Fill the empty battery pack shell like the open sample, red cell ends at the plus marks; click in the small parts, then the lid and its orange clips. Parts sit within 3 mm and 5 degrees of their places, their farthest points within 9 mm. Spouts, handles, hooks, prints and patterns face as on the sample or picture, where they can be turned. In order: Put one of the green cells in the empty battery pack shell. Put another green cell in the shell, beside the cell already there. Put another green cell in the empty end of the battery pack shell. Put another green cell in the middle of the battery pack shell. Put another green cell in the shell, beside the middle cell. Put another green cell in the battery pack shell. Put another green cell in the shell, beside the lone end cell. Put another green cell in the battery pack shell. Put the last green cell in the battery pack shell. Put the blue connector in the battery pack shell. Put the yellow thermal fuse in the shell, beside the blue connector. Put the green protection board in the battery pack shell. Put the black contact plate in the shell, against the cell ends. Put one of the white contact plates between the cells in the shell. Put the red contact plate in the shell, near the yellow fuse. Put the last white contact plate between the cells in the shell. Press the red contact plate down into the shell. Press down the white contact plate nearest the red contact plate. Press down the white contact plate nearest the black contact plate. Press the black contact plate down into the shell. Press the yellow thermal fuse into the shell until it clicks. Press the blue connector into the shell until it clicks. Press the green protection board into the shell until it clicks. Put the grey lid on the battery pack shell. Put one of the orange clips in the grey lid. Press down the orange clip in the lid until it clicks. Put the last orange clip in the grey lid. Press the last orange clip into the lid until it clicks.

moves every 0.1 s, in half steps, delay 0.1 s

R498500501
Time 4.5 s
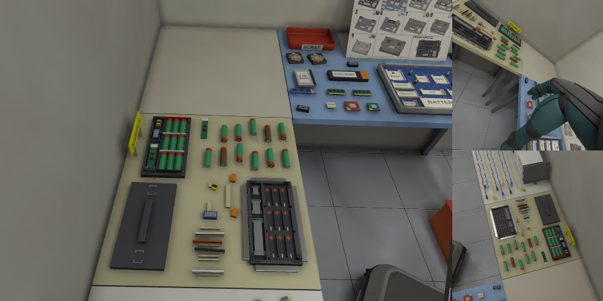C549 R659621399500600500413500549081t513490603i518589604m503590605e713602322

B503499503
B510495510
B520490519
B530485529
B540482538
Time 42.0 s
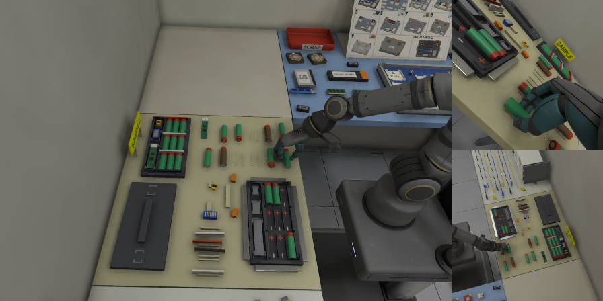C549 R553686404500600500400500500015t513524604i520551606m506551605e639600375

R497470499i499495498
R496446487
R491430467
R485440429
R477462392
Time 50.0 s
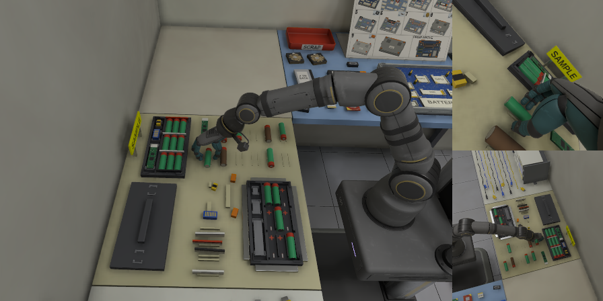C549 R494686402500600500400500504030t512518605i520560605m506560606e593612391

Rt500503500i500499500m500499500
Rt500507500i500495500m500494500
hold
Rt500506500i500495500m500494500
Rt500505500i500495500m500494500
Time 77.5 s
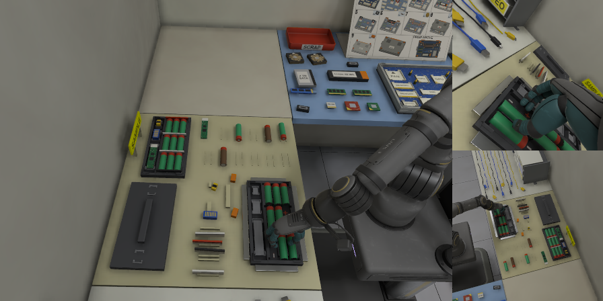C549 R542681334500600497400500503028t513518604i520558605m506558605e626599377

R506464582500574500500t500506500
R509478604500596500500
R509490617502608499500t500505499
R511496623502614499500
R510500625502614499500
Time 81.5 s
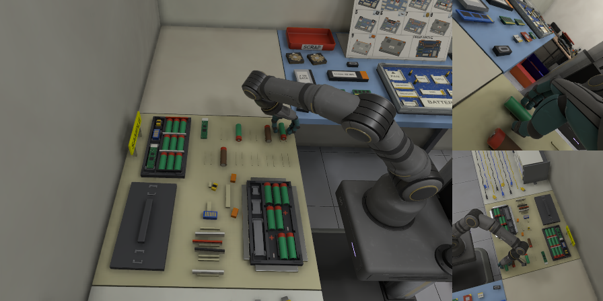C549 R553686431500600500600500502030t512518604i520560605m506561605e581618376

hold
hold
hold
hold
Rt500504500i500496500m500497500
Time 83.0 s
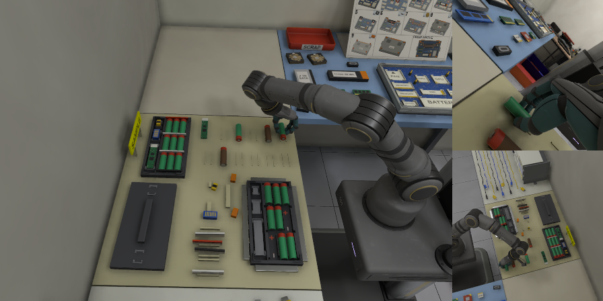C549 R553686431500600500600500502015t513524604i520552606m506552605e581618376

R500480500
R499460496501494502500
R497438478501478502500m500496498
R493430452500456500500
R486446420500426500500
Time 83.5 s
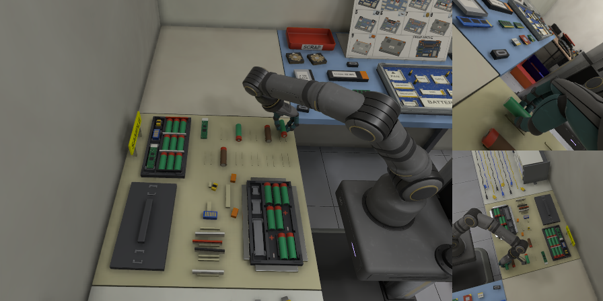C549 R553681431499600500600501505014t513525604i520551606m505552605e583616375

R483472396502404499500
R480490380500390500500
R478498375499386498500
R478500375499384498500
R478500375499384498500
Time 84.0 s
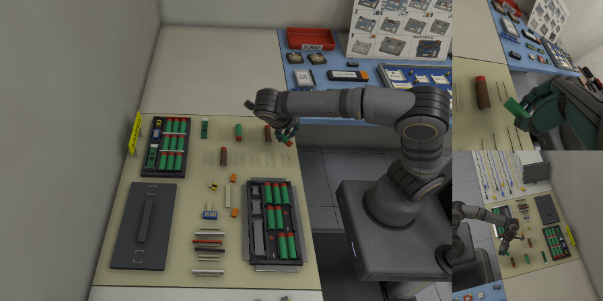C549 R550675410499600500577500564014t513525604i520551606m505552605e602604366

R478500375500384500500
R478500375500384500500
R478500375500384500500
R478498375498384501500
R478498375498384501500
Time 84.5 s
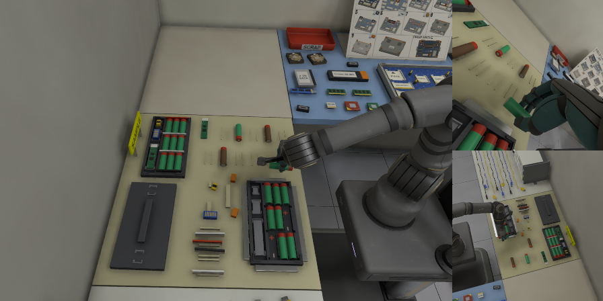C549 R545675385500600501505499600014t513525604i520551606m505552605e618599371

R478498375498386501500
R480500374500386500500
R480500374500384500500
R478500377500384500500
R477500379498386501500
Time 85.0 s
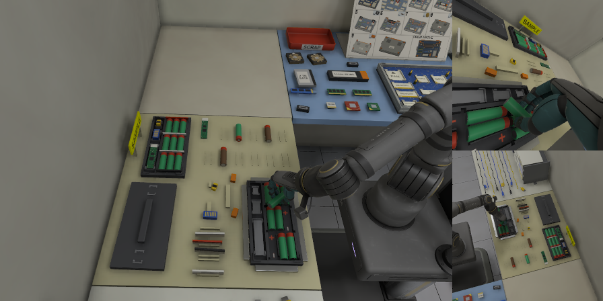C549 R540675356500600501424499565014t513525604i520551606m505552605e626599376

R479502385498392501500
R481506399498406501500
R485518429500432500500
R489528459498460501500
R493524485
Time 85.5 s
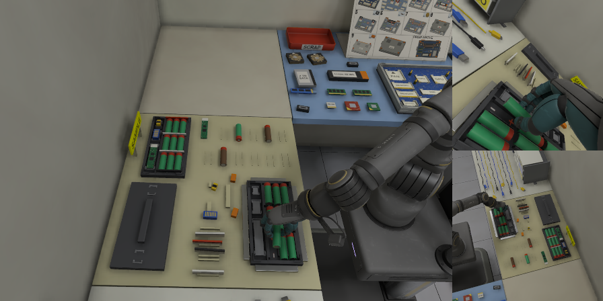C549 R537677335500600501400500504014t513525604i520551606m505552605e624599374

R497514497
hold
hold
hold
hold
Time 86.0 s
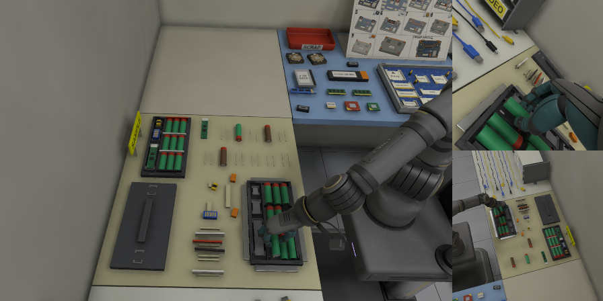C549 R537679334499600500400499499014t513525604i520551606m505552605e624599374

hold
R499498503
hold
hold
R499500503502500499500
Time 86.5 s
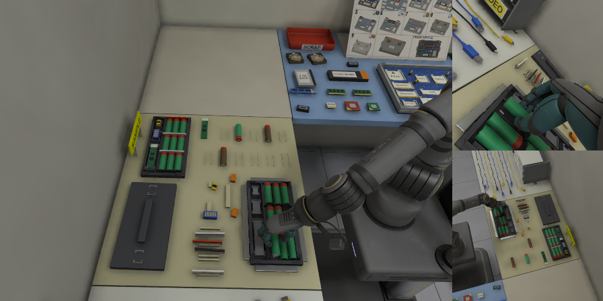C549 R537679334499600500400499500014t513525604i520551606m505552605e624599374

hold
hold
hold
hold
hold
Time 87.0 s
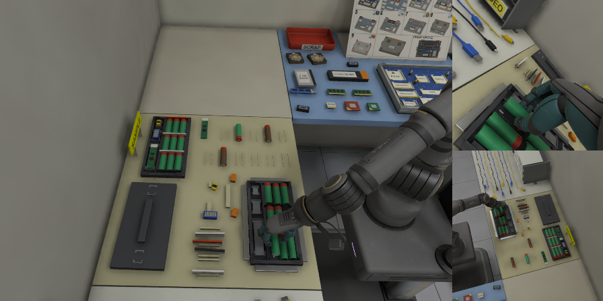C549 R537679334500600501400500500014t513525604i520551606m505552605e624599373

hold
hold
hold
R501508502496502499500
R501518502
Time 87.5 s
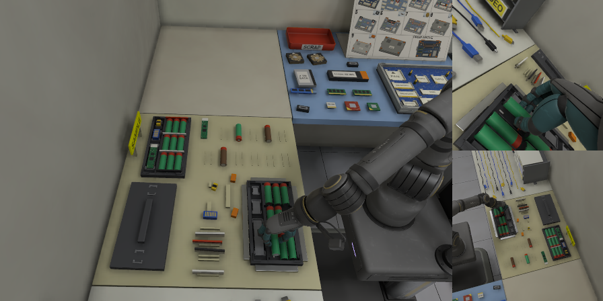C549 R537679334500600501400500500014t513525604i520551606m505552605e624599373

R501524504495504497500
R501522502497502499500
R501516502
hold
hold
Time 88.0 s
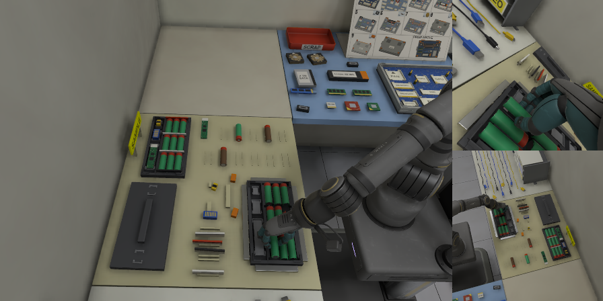C549 R537683334500600498400500501014t513526604i520551606m505552605e623599372

Ri499492498m500496499
hold
hold
hold
hold
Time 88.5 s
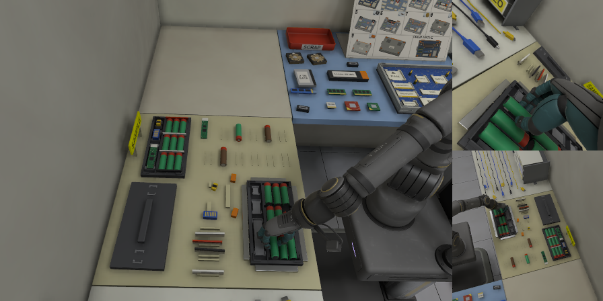C549 R537683334500600498400500501013t513526604i521552606m506553606e623599372

hold
hold
hold
hold
hold
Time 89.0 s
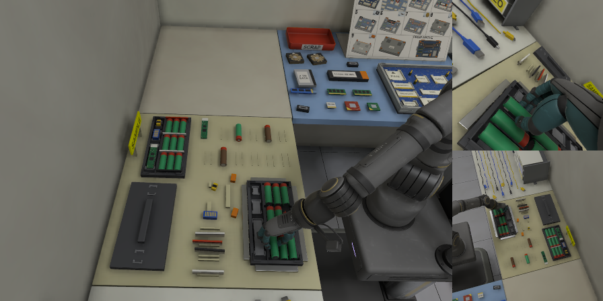C549 R537683334500600498400500501013t513526604i521552606m506553606e623599372

hold
hold
hold
R498500501
hold
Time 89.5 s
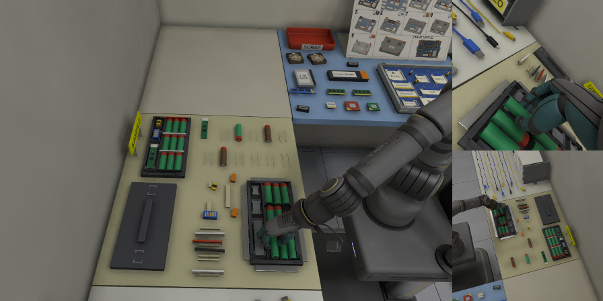C549 R537683334500600498400500501013t513526604i521552606m506553606e623599372

hold
hold
R501500502t501505499i499495498m500497499
Rt500501500i500499500m500499500
Rt500499500i500501500m500501500
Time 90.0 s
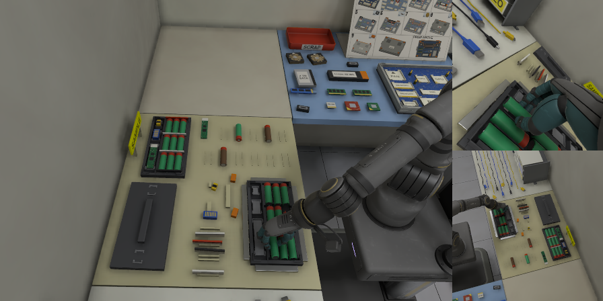C549 R537683334500600498400500501014t512526604i521552606m506553606e623599372

Rt500498500i500501500m500502500
Rt500497500i500502500m500502500
Rt500496500i500502499m500502499
Rt500494500i499503499m500503499
Rt500493501
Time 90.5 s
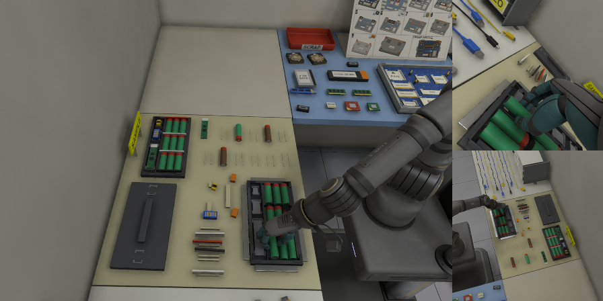C549 R537683334500600498400500501017t513526603i521555606m506556606e623599372

Rt499492501
Rt499492501
R500494500t499491501
R501480502
R500466513t499491501
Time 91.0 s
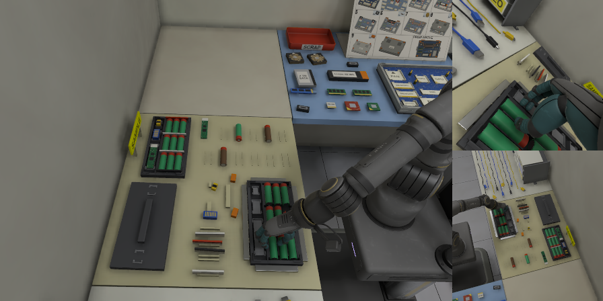C549 R537683334500600498400500501022t513524603i520557606m506559605e623599372

R494454540t500494501
R485454576t501502500i500502500m499499500
R479468614t501505500i500501500
R474484639500498500500
R472496652
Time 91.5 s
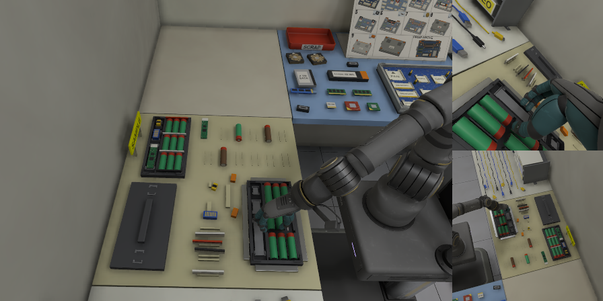C549 R535675344500600498400500501027t512518604i520558606m506558605e627599379

R470500657i500499500e506506538
R470500659e497506537
R470500659502498499500e489508537
R470500659e483510539
R470500659e479514551
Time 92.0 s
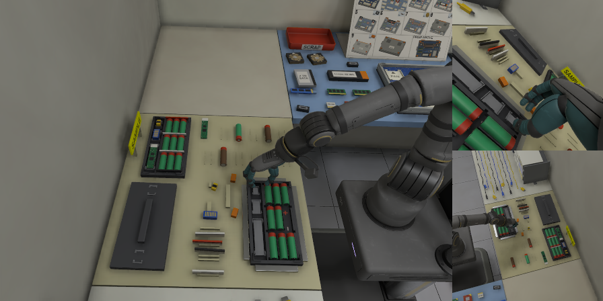C549 R529675375500600498400500500024t513521604i520558605m505558605e628600387

R471500661503500501500e478520566
R471500661503500501500
R473502661
R473506656504500499500
R475512643
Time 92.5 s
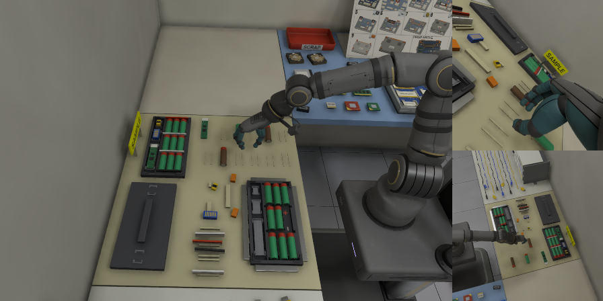C549 R523674407500600498400500499024t513521604i520558605m505558605e624605401

R480520618
R487528576502500499500
R494532540
hold
hold
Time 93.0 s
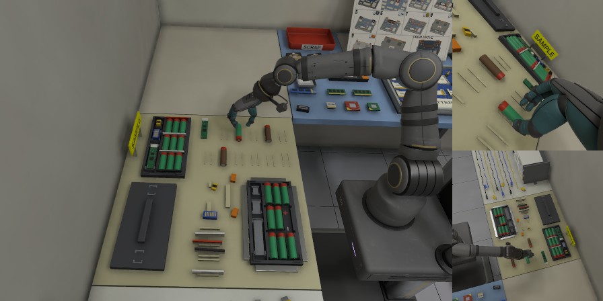C549 R520679430501600499400501499024t513521604i520558605m505558605e619614414

hold
hold
hold
hold
R499500498
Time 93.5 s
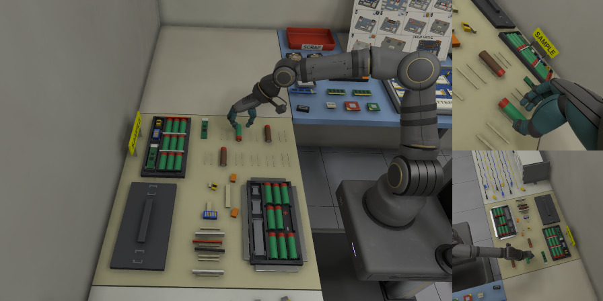C549 R520680430501600500400501499024t513521604i520558605m505558605e619614414

hold
hold
hold
hold
hold
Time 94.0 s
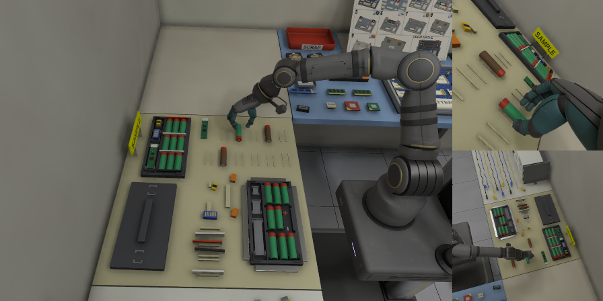C549 R520680430500600500400500499024t513521604i520558605m505558605e619614414

hold
hold
hold
R497502499t500499501i500502500m500501500
R491514497t500497501i500503500m500503500
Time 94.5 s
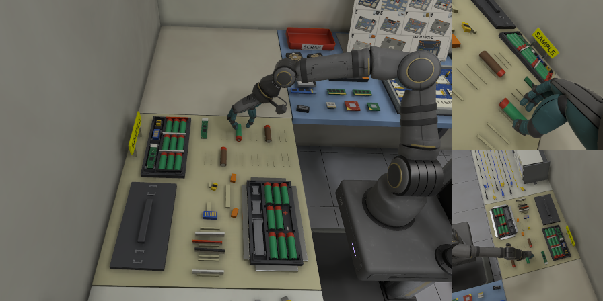C549 R520680430500600500400500499024t513521604i520558605m505558605e619614414

R485526494501502502500
R485536494t500498500
R491536497
R496528499
hold
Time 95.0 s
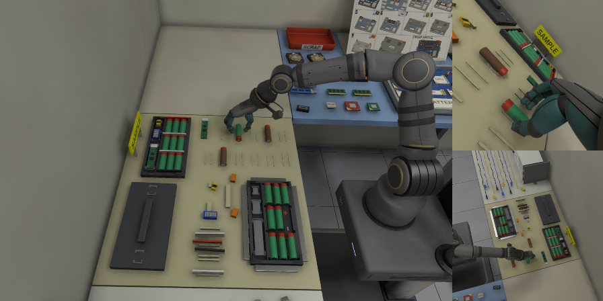C549 R518685429500600500400500500030t512518605i520560606m505561605e617615415

hold
hold
hold
hold
hold
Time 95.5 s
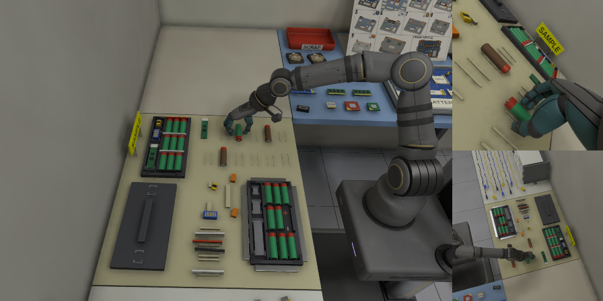C549 R518687429500600500400500500030t512518605i520560606m505561605e617615415

hold
hold
Rt500502500i500499500
Rt500506500i500494500m500495500
hold
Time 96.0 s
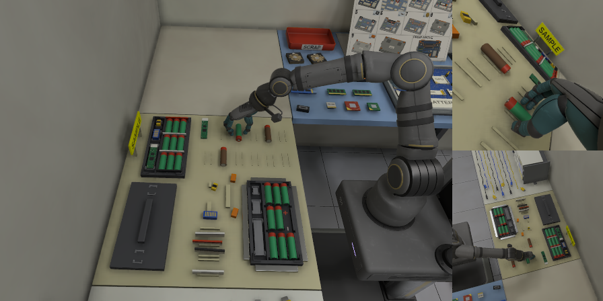C549 R518686429500600500400500500030t512518605i520560606m505561605e617615415

Rt500506500i500494500m500495500
Rt500505500i500494500m500495500
Rt500505500i500494500m500495500
Rt500500499m500495500
Rt500499499i499499499m500497500
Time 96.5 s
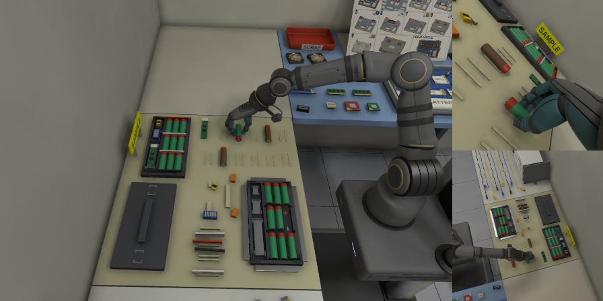C549 R518686429500600500400500500016t513525605i521553606m505553605e617615415

Rt501507498i499496498m500499499
Rt501513497i499495498m500498498
Rt501515496i499494498m500497498
R500488500m500496498
R499470498t501512497i499493498
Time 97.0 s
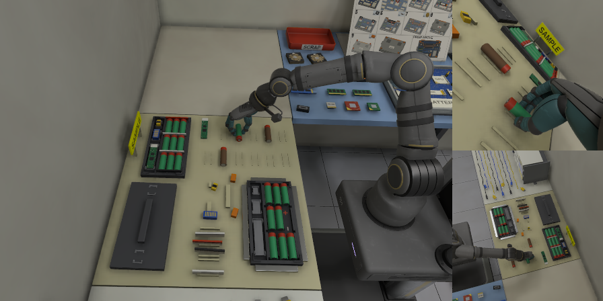C549 R518687429500600500400500500014t512525604i520551605m505552605e617615415

R503448489500488500500t502512497
R510432472500468500500m499495498
R519438449500440500500
R529458427500414500500
R535482413500396500500
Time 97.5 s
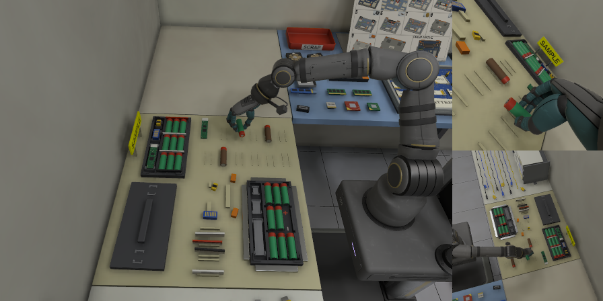C549 R519677425500600500401500486014t512526604i521551606m505552605e620616416

R538494405500386500500
R540498403500382500500
R540500403500382500500
R539500401499380498500
R539500401499382498500
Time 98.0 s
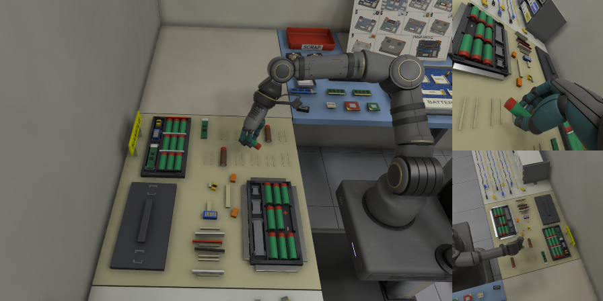C549 R527675405499600501445500416014t512526604i521551606m505552605e616629427

R538500399499382498500
R539502401499382498500
R539500401499382498500
R539500401499382498500
R539500401499382498500
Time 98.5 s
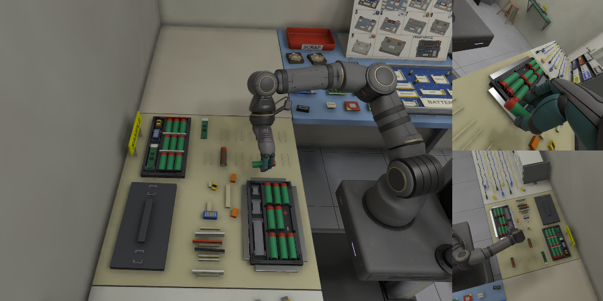C549 R535675384499600501526501403014t512526604i521551606m505552605e600635424

R539500401499384498500
R540500403500384500500e424492435
R538500403500384500500e429484424
R537500408500388500500e439474417
R535500413499396498500e448478418
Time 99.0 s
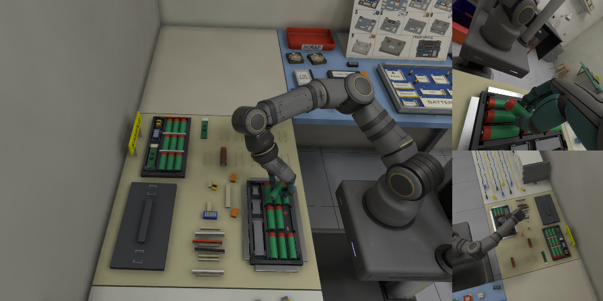C549 R543675364499600500589501454014t512526604i521551606m505552605e584634412

R528508432499418498500e463480432
R520520453499446498500e478484452
R511530475500470500500e491488473
R505534490
R501532497
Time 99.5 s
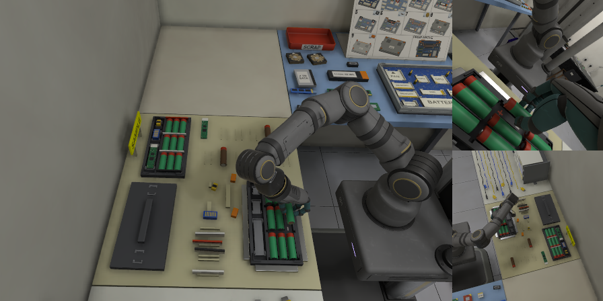C549 R548678353500600500600500500014t512526604i521551606m505552605e579631402

R500530500
R501522502
hold
R498504501
R498502501
